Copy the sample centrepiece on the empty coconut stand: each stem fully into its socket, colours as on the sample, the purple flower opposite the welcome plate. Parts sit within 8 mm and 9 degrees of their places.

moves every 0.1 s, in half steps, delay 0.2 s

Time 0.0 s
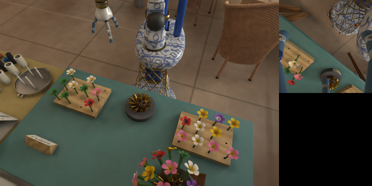C553 R449651468500600501599500487142t500418647i571541647m429541647e511569518

hold
R500494500
R500482500e500482500
R500466500e500464500
R500454500e500456500
R500450500e502458502
R500450500e500458502
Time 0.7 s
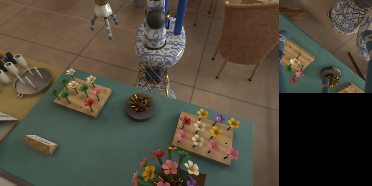C553 R449644468500600501599500487142t500418647i571541647m429541647e511563518

R500454500e500458500
R500460500e500458498
R500466500e498458498
R500480500e499464496
hold
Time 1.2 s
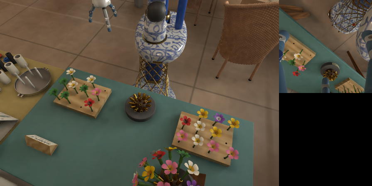C553 R449633468500600501599500487142t500418647i571541647m429541647e511552518

hold
hold
hold
hold
B501497497
B504487490
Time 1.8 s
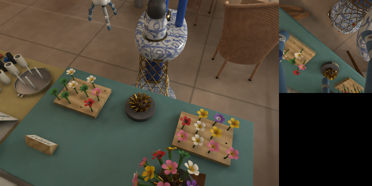C553 R449632468500600501599500487142t500418647i571541647m429541647e511550518

B508473480
B511461471
R496500499 B513452464
B514448460
B514447459
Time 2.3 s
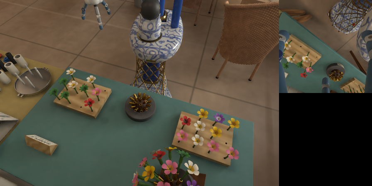C553 R433632472500600501598500480142t500418647i571541647m429541647e495550516

B514450462
B512457468
B509468476
B505482486
hold
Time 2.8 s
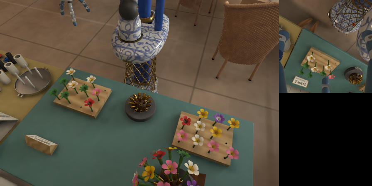C553 R402632481501600501594500467142t500418647i571541647m429541647e472550517

hold
hold
hold
hold
hold
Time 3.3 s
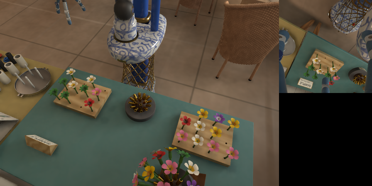C553 R399632483500600501594500466142t500418647i571541647m429541647e470550517

R512500488500502500500t500505500i495497500m505497500
R526502470500506500500t500511500i491495500m509495500
R546502450500512500500t500506502i495497502m505497502
R564504433500516500500t500514503i482489504m518489504
R573506424498518500500t500500499i498499499m502499499
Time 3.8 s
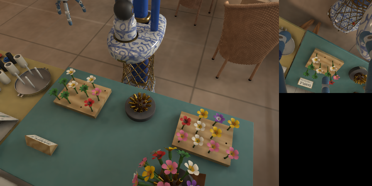C553 R403632478500600501593500462132t500426647i564537647m436537647e472550518

R576506421498518498500i501501498m499501498
R576508421498518498500t500497498i505503497m495503497
R574510420498518498500t500505501i493496501m507496501
R574510420498518498500t500521502i473484501m527484501
R576510421498518498500t500500499i502501499m498501499
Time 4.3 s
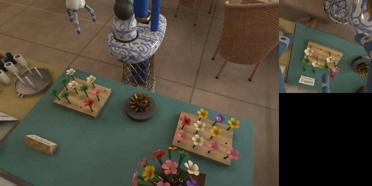C553 R423634458499600501585501448125t500428647i560535647m440535647e474549516

R576512421498518498500i509505498m491505498
R576514421496518497500
R574516420496518497500
R574516420498518498500
R575518419498518498500
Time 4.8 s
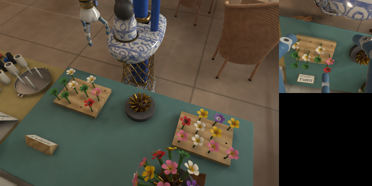C553 R443638437499600501575501434121t500430646i559534647m441534647e473547506

R576520421498518498500
R574522422496518499500
R574524422496518499500
R574528422498518498500
R574530422498518498500
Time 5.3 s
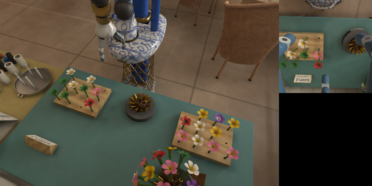C553 R462643416499600501562501422123t500430646i560534647m440535647e472546487

R572534422496516497500
R571536424496516497500
R569542426498516500500
R566550429498516500500
R564560433498516500500
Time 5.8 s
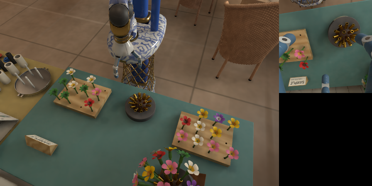C553 R481652396500600501549501413123t500430646i560534647m440535647e475550464

R559566438496514497500
R546576450496512497500
R533580464498508500500
R519564477498504500500
R506542489
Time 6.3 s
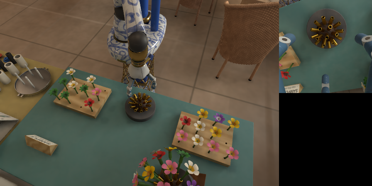C553 R496670380500600501537501407123t500430646i560535647m440535647e481561443

R500520498
hold
hold
hold
hold
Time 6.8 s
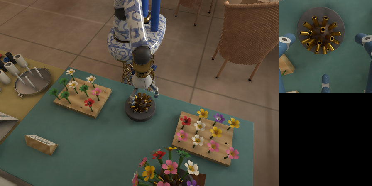C553 R498678378500600500536500407123t500430646i560535647m440535647e482564440

hold
R498500500
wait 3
R495516505e509502498
R492532511500502500500e507508493
R492540511
R490540510
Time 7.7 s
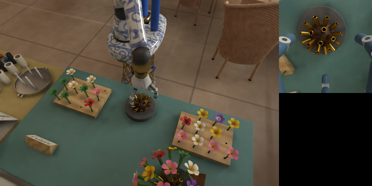C553 R497681380500600500536500407123t500430646i560535647m440535647e483564439

R490540512
R492538511
R495544507
R500548502t500503501i498499500m502499500
R500542500t500506501i496498501m504498501
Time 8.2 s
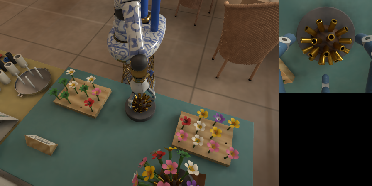C553 R495693382500600500535500407123t500430646i560535647m440535647e483568435

R500534500t500512501i487493502m513493502
R500526500t500504500i497499500m503498500
R500518500t500506499i495497499m505497499
R500510500t500505499i494496498m506497498
Rt500507500i492495499m508495499
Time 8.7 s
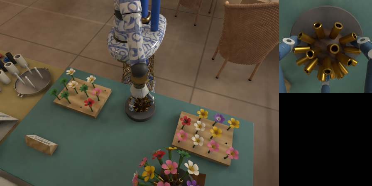C553 R495701382500600501535501407106t500439647i553531648m447530648e484573430

Rt500507500i490494500m510494500
Rt500508500i489494500m511494500
Rt500508500i490494500m510494500
Rt500508500i490493500m510493500
R498498502500500500500t500509500i490493500
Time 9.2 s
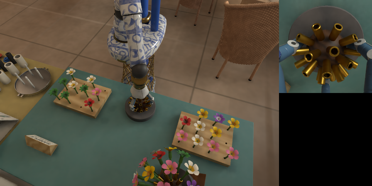C553 R495702382500600500535500406085t500447647i543526647m458525647e484573430

Rt500511500
Rt500512500m504497499
hold
Rt500505499m506495499
Rt500506499m509494499
hold
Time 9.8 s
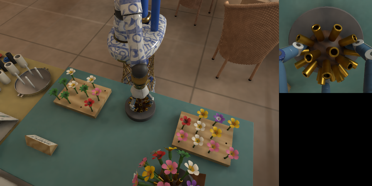C553 R495702382500600500535500406081t500453647i542526647m458525647e484573430

Rt500505499i495496499
Ri501499499m499499499
hold
R496498499i501499499
Rt500502500i498497500m502497500
Rt500512498i486490498m514490498
Rt500521496i475484494m525484494
Rt500527493i469481490m531480490
Rt500527493i469481490m531481490
Rt500524493i472482491m529482490
Rt500519496i478486494m523485494
Rt500514497i483489496m517489496
